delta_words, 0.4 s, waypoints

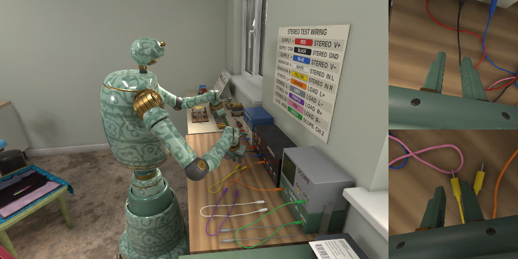R 189 661 1044, 22 91 34, 84 0 -54, 23. L 175 578 1371, 40 92 3, 6 1 -100, 23. Base. Camera 707, -3 41 91, 100 7 0

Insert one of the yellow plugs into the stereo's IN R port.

R right 3 down 30 away 1 tipaway 0 L right 0 B500500500
